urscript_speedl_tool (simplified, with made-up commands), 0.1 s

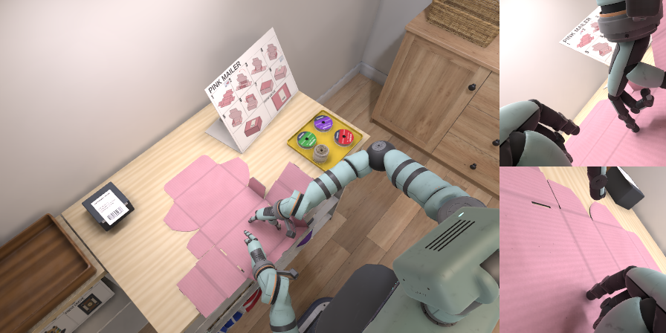R 32 1121 482, 0 100 0, -96 0 26, 63, tips 13 -12 102, 13 90 103, 5 37 63. L -10 1061 381, -20 88 42, 38 47 -80, 56, tips 15 6 103, 12 -89 104, 6 -36 63. Base. Camera 1131, -1 84 54, 100 2 0

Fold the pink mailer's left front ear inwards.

right: speedl(in_tool([0.000, 0.000, 0.000, 0.00, 0.00, 0.00]), a=5)
right: rq_move(103)
right: set_thumb([0.000, 0.010, 0.000])
right: set_index([0.000, 0.000, 0.000])
right: set_middle([0.000, 0.000, 0.000])
left: speedl(in_tool([0.000, 0.000, 0.000, 0.00, 0.00, 0.00]), a=5)
left: rq_move(78)
left: set_thumb([0.000, 0.000, 0.000])
left: set_index([0.000, 0.000, 0.000])
left: set_middle([0.000, 0.000, 0.000])
set_base([0.000, 0.000, 0.00])
